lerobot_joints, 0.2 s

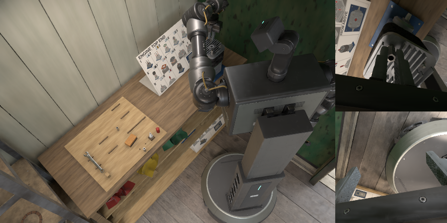R joints 17 28 -123 57 0 -25 -136, 106 -323 537, 0 0 -100, -97 26 0, 110. L joints 106 -1 -129 60 -63 33 -64, 645 103 1114, 0 0 -100, -60 -80 0, 12. Torso joints 891. Base. Camera -563 411 2332, 52 1 -85, -13 -99 -9
{"right_j1.pos": 16.8, "right_j2.pos": 27.6, "right_j3.pos": -122.6, "right_j4.pos": 56.9, "right_j5.pos": -0.3, "right_j6.pos": -24.9, "right_j7.pos": -136.3, "right_grip.pos": 100, "left_j1.pos": 105.9, "left_j2.pos": -1.0, "left_j3.pos": -129.0, "left_j4.pos": 59.8, "left_j5.pos": -62.5, "left_j6.pos": 32.7, "left_j7.pos": -63.5, "left_grip.pos": 11, "t1.pos": 891.1, "forward.pos": 0.0, "left.pos": 0.0, "turn_left.pos": 0.0}

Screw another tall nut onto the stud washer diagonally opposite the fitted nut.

{"right_j1.pos": 16.8, "right_j2.pos": 27.6, "right_j3.pos": -122.6, "right_j4.pos": 56.8, "right_j5.pos": -0.3, "right_j6.pos": -24.9, "right_j7.pos": -136.3, "right_grip.pos": 100, "left_j1.pos": 106.3, "left_j2.pos": -0.9, "left_j3.pos": -129.4, "left_j4.pos": 60.5, "left_j5.pos": -61.8, "left_j6.pos": 32.9, "left_j7.pos": -93.8, "left_grip.pos": 8, "t1.pos": 891.3, "forward.pos": -0.1, "left.pos": 0.0, "turn_left.pos": 0.0}
